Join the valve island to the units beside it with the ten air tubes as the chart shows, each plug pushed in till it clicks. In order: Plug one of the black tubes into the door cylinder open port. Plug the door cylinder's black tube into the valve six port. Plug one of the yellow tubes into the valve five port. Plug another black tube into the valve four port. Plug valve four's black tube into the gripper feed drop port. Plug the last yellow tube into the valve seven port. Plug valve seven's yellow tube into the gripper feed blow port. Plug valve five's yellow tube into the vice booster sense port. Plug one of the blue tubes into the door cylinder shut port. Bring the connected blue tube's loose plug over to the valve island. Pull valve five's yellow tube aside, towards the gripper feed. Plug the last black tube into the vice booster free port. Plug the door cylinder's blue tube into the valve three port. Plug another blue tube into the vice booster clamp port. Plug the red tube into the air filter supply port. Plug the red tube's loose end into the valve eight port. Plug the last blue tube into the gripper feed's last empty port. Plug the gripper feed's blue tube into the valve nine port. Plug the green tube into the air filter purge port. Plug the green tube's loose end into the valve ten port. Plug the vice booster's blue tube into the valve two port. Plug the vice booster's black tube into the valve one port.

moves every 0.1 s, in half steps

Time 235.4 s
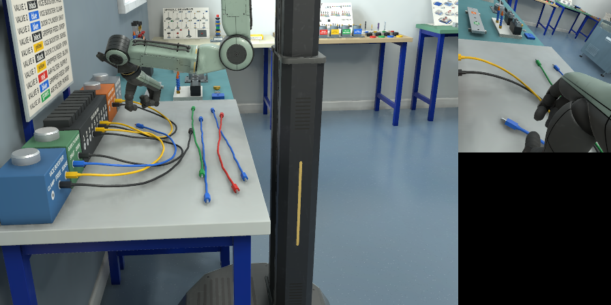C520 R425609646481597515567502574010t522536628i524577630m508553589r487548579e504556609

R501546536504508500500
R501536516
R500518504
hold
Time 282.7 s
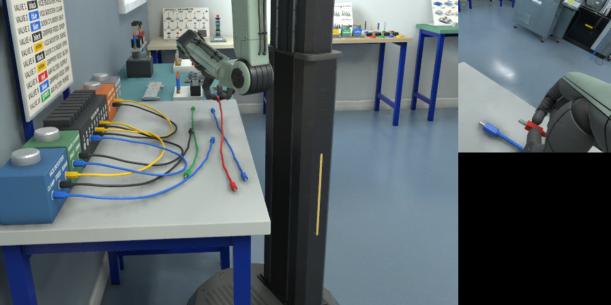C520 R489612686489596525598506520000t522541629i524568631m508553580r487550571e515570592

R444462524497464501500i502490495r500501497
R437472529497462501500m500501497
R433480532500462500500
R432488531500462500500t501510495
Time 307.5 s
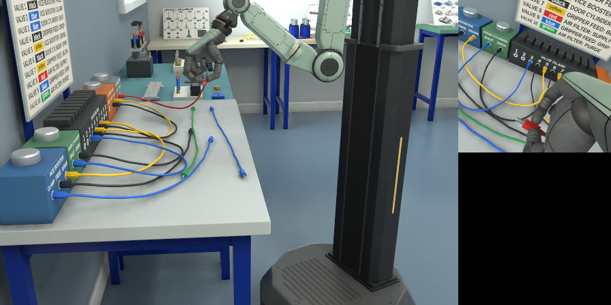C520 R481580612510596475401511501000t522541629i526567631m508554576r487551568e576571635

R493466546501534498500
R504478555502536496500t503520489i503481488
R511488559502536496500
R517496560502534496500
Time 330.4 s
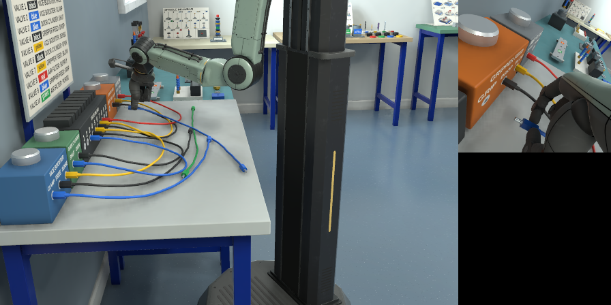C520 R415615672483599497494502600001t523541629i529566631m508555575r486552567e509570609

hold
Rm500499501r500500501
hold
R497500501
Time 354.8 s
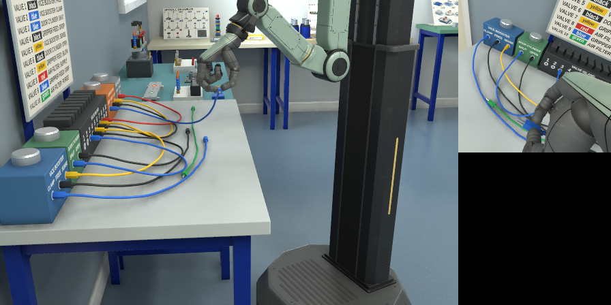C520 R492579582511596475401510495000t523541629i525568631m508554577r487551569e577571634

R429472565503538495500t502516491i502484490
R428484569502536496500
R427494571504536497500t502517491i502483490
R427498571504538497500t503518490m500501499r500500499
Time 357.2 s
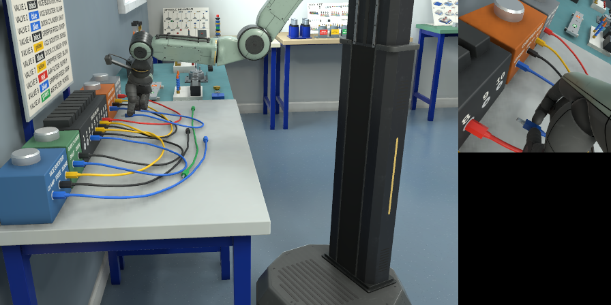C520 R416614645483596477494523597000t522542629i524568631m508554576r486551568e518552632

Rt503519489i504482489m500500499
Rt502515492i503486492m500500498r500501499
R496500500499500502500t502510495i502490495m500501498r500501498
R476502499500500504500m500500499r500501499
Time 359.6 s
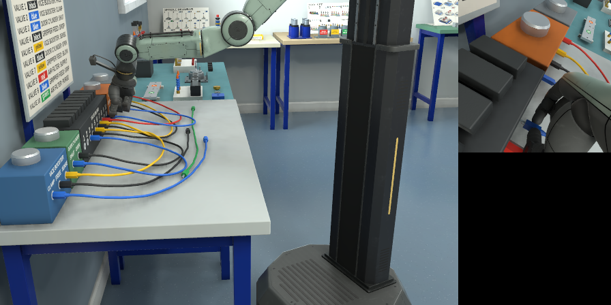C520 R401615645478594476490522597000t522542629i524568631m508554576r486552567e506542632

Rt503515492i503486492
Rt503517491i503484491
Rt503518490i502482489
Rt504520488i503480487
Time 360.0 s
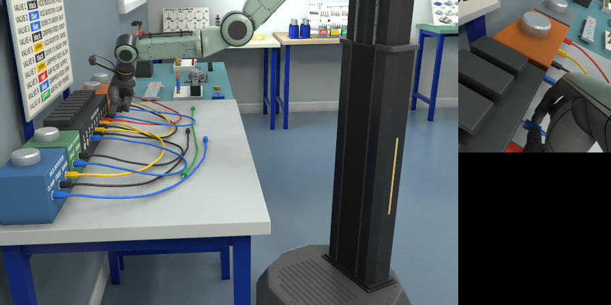C520 R401615645478594476490522597000t522542629i524568632m508554576r486552567e505541632

Rt504519489i504482488
R497500501t503517491i503484490
R496500500t504518490i504482489
R493500501t502511494i502489494
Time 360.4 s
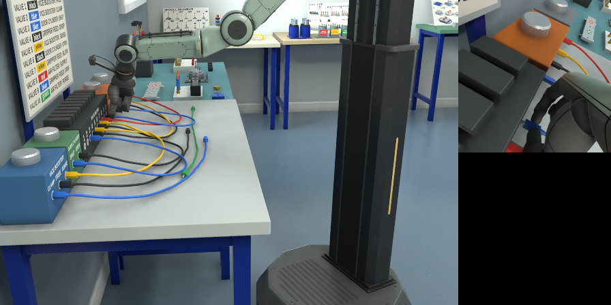C520 R401615645478595476490522597000t522542629i526568632m508554576r486552567e505541632

R494498499t500502499i499497498
Rt500499500i499500500
Ri499501500
Rt500499500i499501500
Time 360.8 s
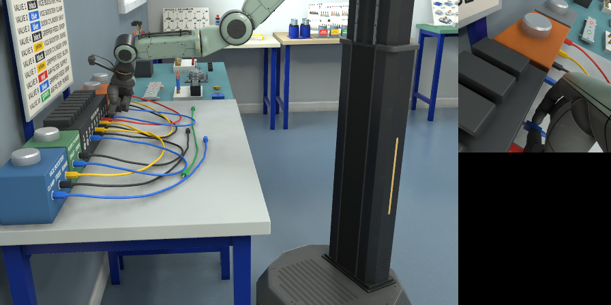C520 R400615645478594476490522597002t522541629i524568632m508554576r486552567e505541632

Rt501499500i500502500
Rt501495500i500505500
Rt500493500i499508499m500499506r500498505
Rt500496500i499506499m500499507r501497508
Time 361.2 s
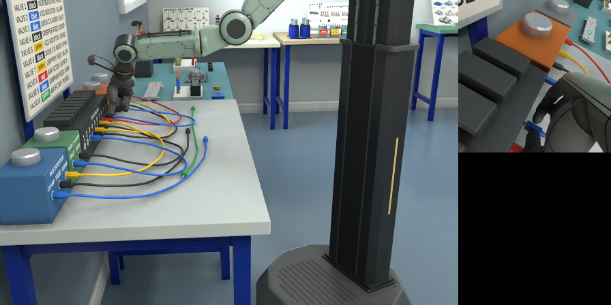C520 R400615645478594476490522597008t522537629i524573631m508554577r486552568e505541632

Rt500499500m500500507r501497508
R507500499501502498500t500502500m500500507r501498507
R527502500500506496500i500499500m500499506
R534504499500508496500m500500503r500500503
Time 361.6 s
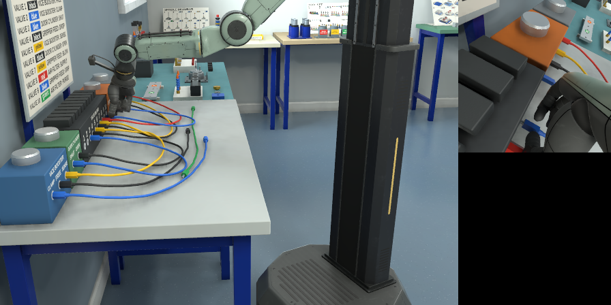C520 R402615645479595477493522597009t522536629i523576631m508553586r487548578e506542631

R522504500500504496500m500500502
Rm500500502
hold
Rt500502500i500497500
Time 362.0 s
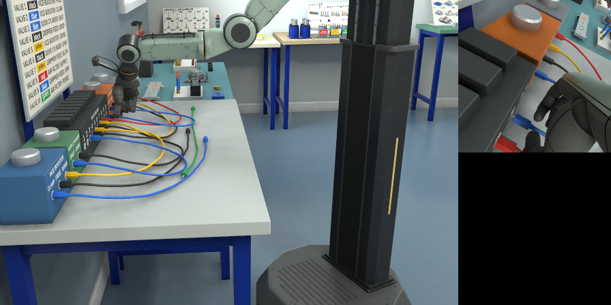C520 R405616645480595477495523597008t522537629i523576631m508553589r487549579e508544631

Rt500504500i501495500
Ri501495500
R501500498t500503500i501495500
Rt500503500i500495500
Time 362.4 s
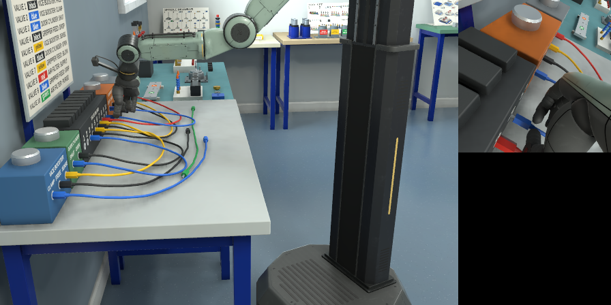C520 R405616645480595477495523597002t522540629i525570631m508553589r487549579e507543631

Ri500495500
Rt500503500i500495500
Rt500504500i501495500
Rt500504500
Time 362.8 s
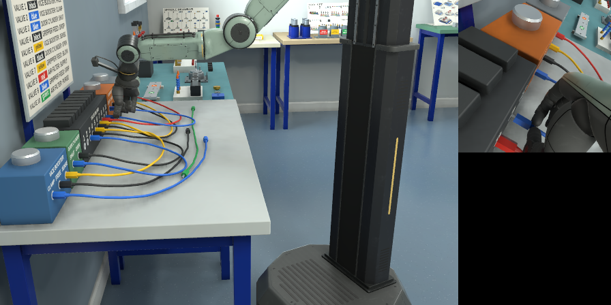C520 R405616645480595477495523597000t522544630i525565632m508553589r487549579e507543631

Rt500502499i500497499
R500500500t501505497i501494497m500500499r500500499
Rm500500498r500500498
R496498500m500500497
R485494499r500500498
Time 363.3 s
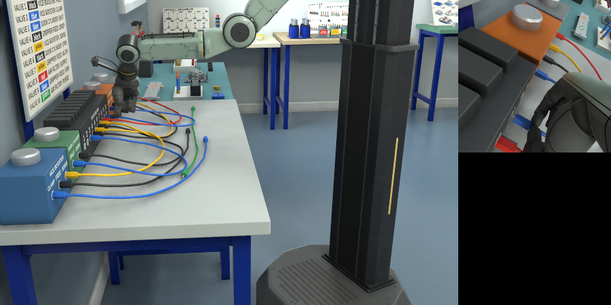C520 R405616645480595477495523597000t522544629i525564632m508553587r487549577e507543631

R474492498m500500498
R467490495
R464486491
R470486494
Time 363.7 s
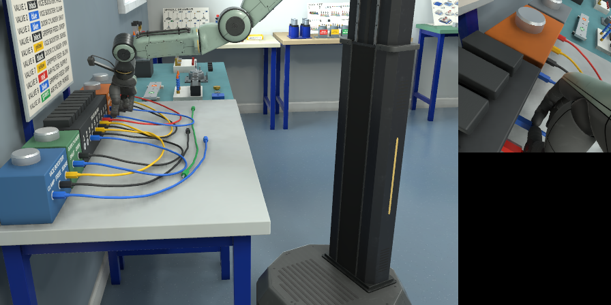C520 R403615644482596477496522597000t522545629i525565632m508553586r487549577e503539631

R467486499r500500499
R466490505
R467494508
R469498504t501505498i502493496m500500499
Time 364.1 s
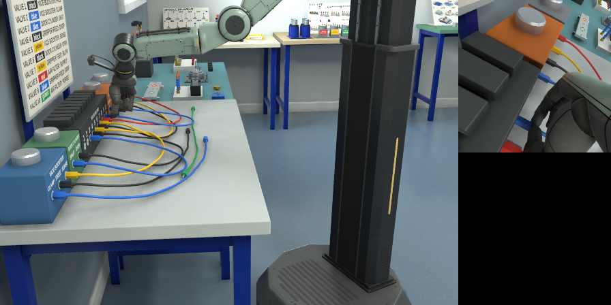C520 R403615645482596477495523597000t522545628i525565632m508553585r487549576e502538631

R478502500500500504500
R495502497t501507497i502492495m500500499r500500499
R504500496
R505500498
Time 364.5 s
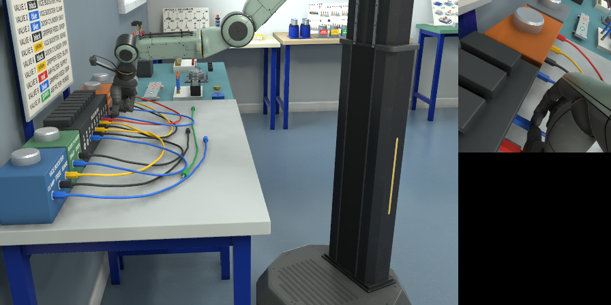C520 R403615645479595477495522597000t523544629i526564632m508553584r487549575e506542631

Rt500508496i501491494m500500498r500501499
hold
Rt501510496i502490494r500501498
hold
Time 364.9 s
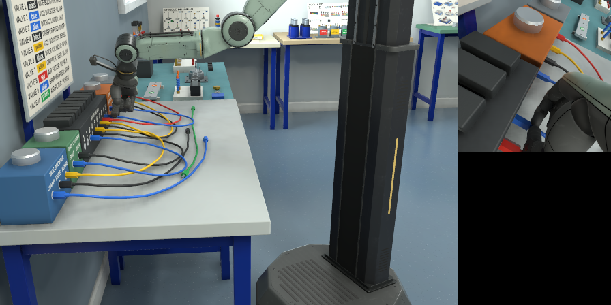C520 R404615645480595477495523597000t523545629i526564632m508553583r487550573e506542631

hold
Rt500504497i500495495m500500502r500499502
Rt499497499i498504497m500500505r500499505
Rt498494500i497509498m500500507r500499506
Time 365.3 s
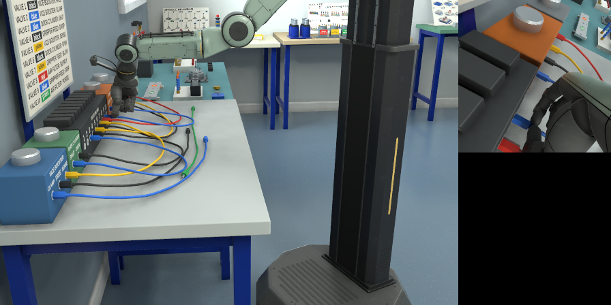C520 R404615645480595477495523597000t523544628i526566630m508552586r487549576e506542631

Rt499494501i498510500r500499505
Ri498507501
Ri499502500
hold
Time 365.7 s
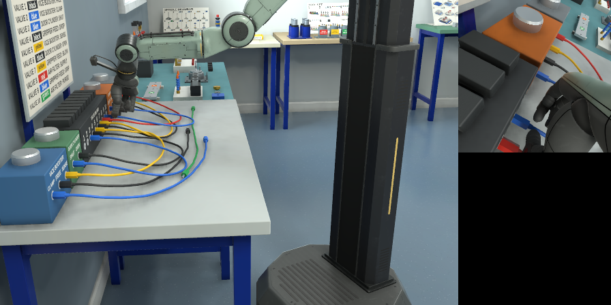C520 R404615645480595477495523597006t522538629i524574630m508553590r487548580e506542631

R504492502
R516472508
R531456518500506500500
R554454531502516501500
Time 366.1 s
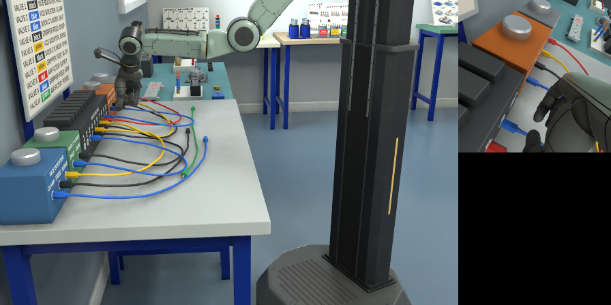C520 R409608648478595478498522597006t522538629i524574630m508553590r487548580e511546632

R570460544504526502500t500498499i500502500
R581476552504532502500t500497499i499503500
R587490559504532502500t500497500
R589500564504532500500
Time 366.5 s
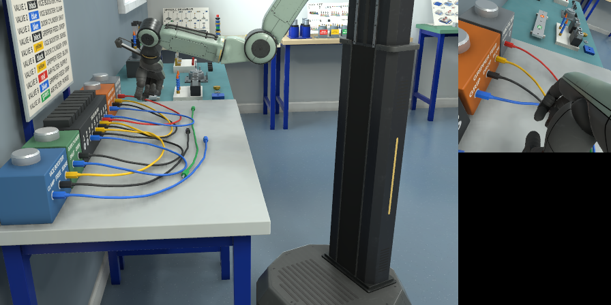C520 R424604658473595485517520596010t522536628i523577630m508553590r487548580e524556635

R589502564504534500500
R589502564506534501500
R589502563506534501500
R589502563505534498500
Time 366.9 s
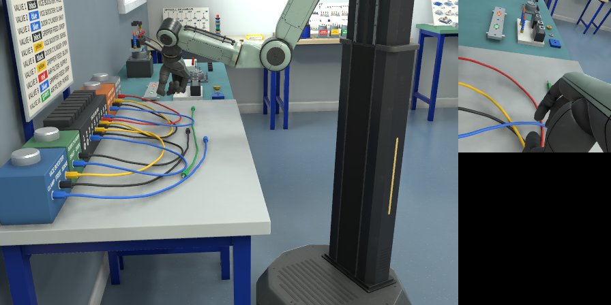C520 R446604674469595497543517589010t522535629i523577630m508553590r487548580e536562638

R589502564505534498500
R589502564505534498500
R589502564505534498500
R589500564505534498500
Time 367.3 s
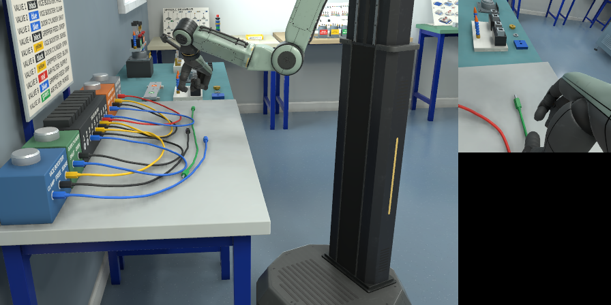C520 R465604689470595508564514576010t522535629i523577630m508553590r487548580e546566640

R587500564505534498500
R587502564506534496500
R589502564506534496500
R589502564506532496500
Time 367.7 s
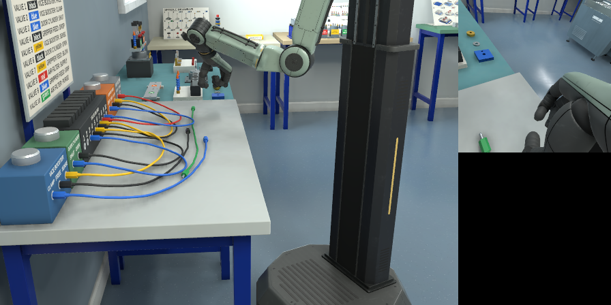C520 R484604703474595518581511558010t522535629i523577630m508553590r487548580e554568642

R589502564506532496500
R586500565507532499500
R586500565507534499500
R587500564506532496500
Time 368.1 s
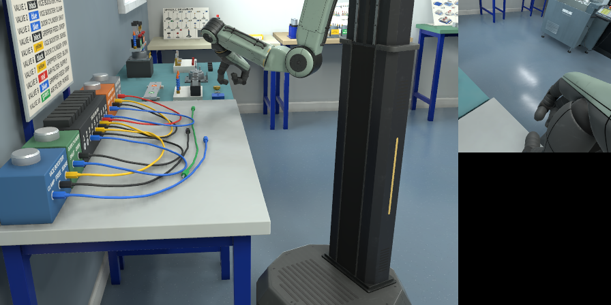C520 R503604717480594527592509538010t522535629i523577630m508553590r487548580e560569644

R585500563506532496500
R580502560504532496500
R572502554503528495500
R558500545503520495500
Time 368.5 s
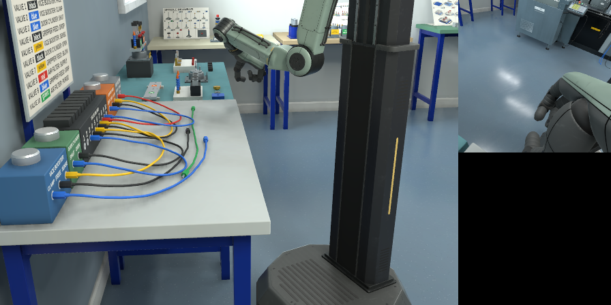C520 R520604730488594532598506518010t522535629i523577630m508553590r487548580e561569647

R544498533502510496500
R522498518501504498500
R506500505501502498500
R500500500
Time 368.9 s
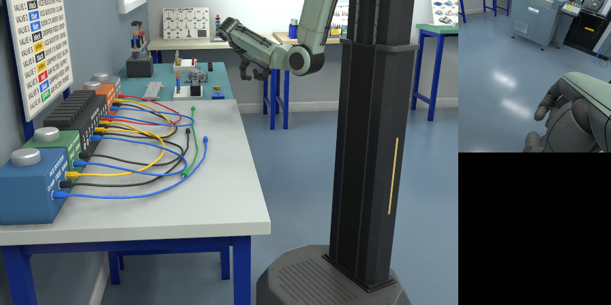C520 R525604733490594533599505515010t522535629i523577630m508553590r487548580e562569648

hold
hold
B506500500
B516500500
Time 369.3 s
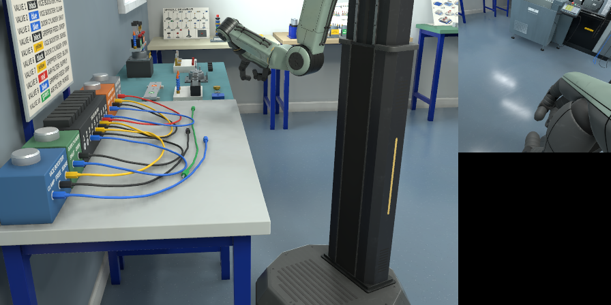C520 R524604733490594533599505514010t522535629i523577630m508553590r487548580e561569648

B527500500
B536500500
B545500500
B551500500
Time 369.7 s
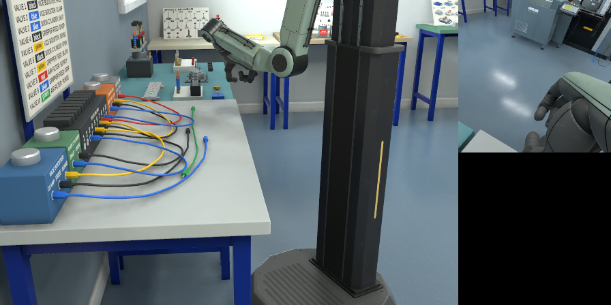C520 R508604725491594533599505514010t522535629i523577630m508553590r487548580e547569641

B555500500
B558500500
B559500500
B557500500
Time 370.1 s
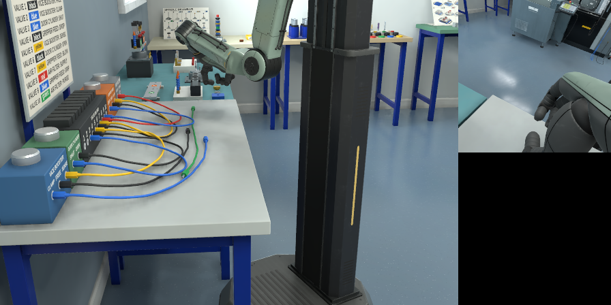C520 R488604715491594533599505514010t522535629i523577630m508553590r487548580e525569630

B553500500
B547500500
B540500500
B532500500
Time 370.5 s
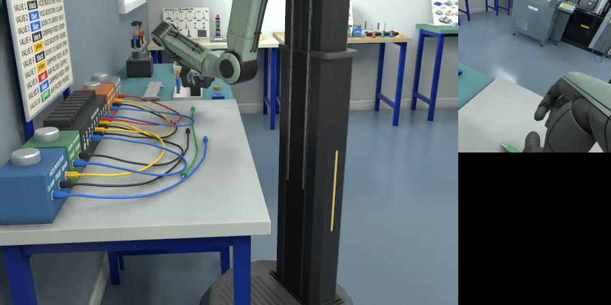C520 R467604705491594533599504514010t522535629i523577630m508553590r487548580e506569621

B522500500
B511500500
hold
hold
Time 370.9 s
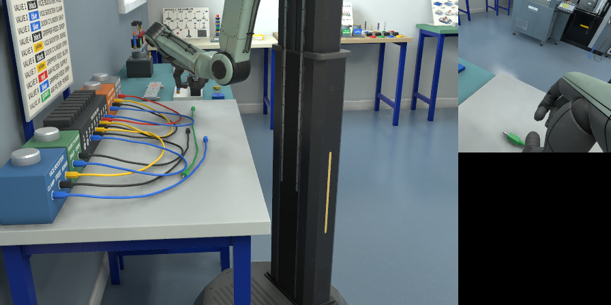C520 R464604703491594533599504514010t522535629i523577630m508553590r487548580e500569618

hold
hold
hold
hold
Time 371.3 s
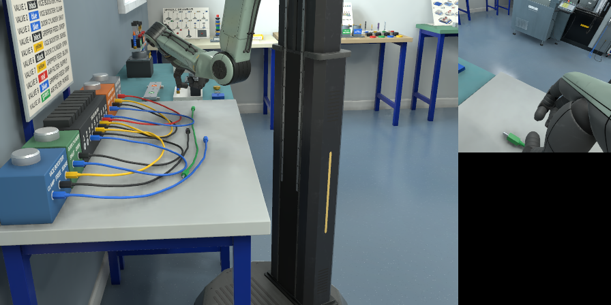C520 R464604703491594533599505514010t522535629i523577630m508553590r487548580e501569618

hold
R502502501
R496518500498502499500
R493536501495504497500
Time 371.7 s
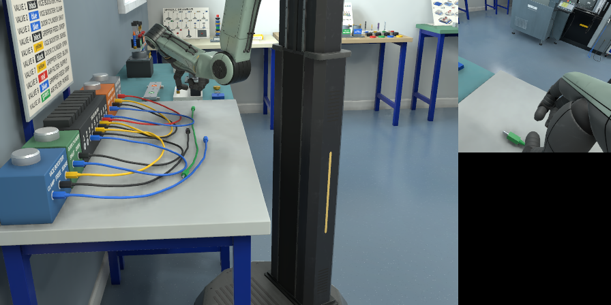C520 R464606703491594533599504514010t522535629i523577630m508553590r487548580e500569618

R496536504492508494500
R504532506488512492500
R507530508489510495500
R508532506
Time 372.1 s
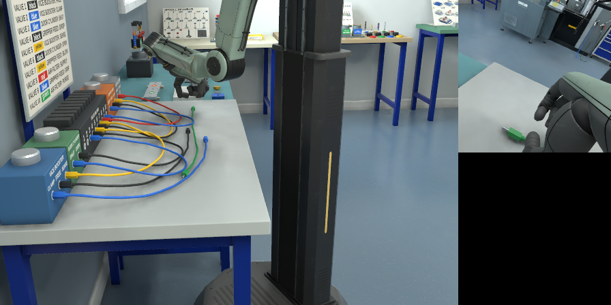C520 R464615704498597526600500506010t522535629i523577630m508553590r487548580e496567623

R503520504
R502506501500500500500
hold
hold
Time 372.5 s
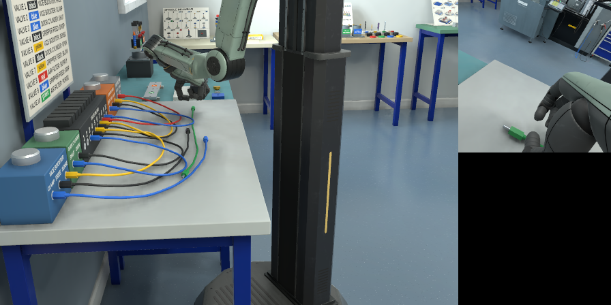C520 R465616705498597526600500506010t522535629i523577630m508553590r487548580e496567623

R499518511500502504500
R499534520500504509500
R500538518500504509500
R499534511501504507500
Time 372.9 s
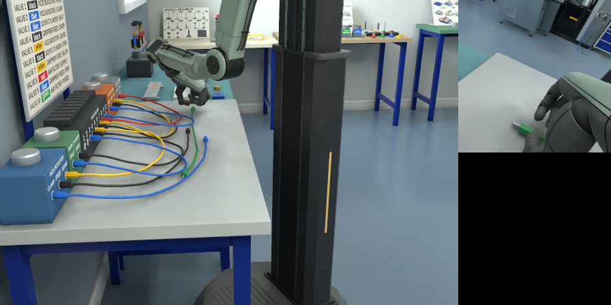C520 R464623708494596526600506504010t522535629i523577630m508553590r487548580e496567625

R499528506500502504500
R499520502
R500510500
hold
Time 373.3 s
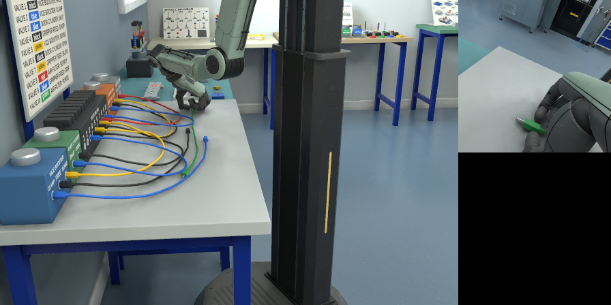C520 R464627708493596526600507503010t522535629i523577630m508553590r487548580e496566626

hold
Rt500502500i500498500
Rt500505500i501495500
hold
Ri501495500
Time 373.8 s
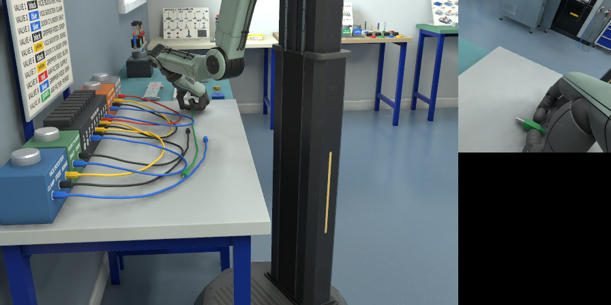C520 R464627708492596526600507503004t522540629i524573630m508553590r487548580e496566625

Ri500495500
Rt500501500i500495500
Rt500502500i500495500
Rt500500499i500499499
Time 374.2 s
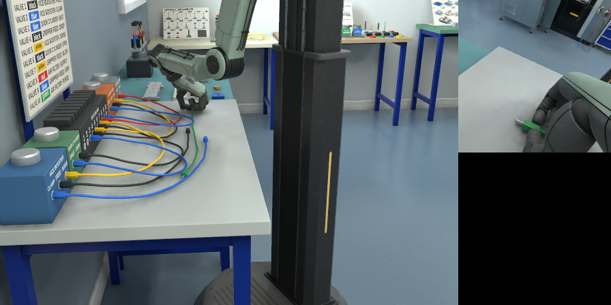C520 R464627708492596526600507503001t522540629i524569631m508553590r487548580e496566626

Rt500502498i500498498m500500497r500501498
Rm500499496r500500496
R500498500t501504498i501497499
R500484500t501505499i501496499m500500496r500500496
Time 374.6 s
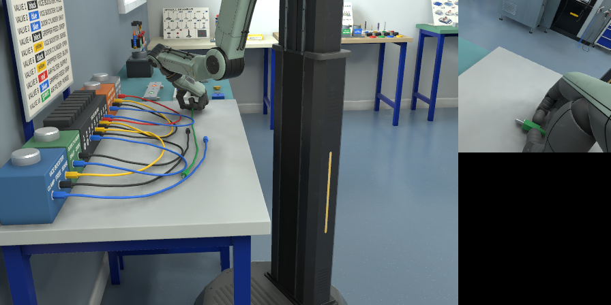C520 R464627708492596526600507503000t523541628i525568630m508552586r487548576e496566626

R500468500m500500496r500500497
R500454500t500505498i500495498m500500496r500500497
R500452500t500504498m500500496r500500497
R500468500i501496498m500500496r500501497
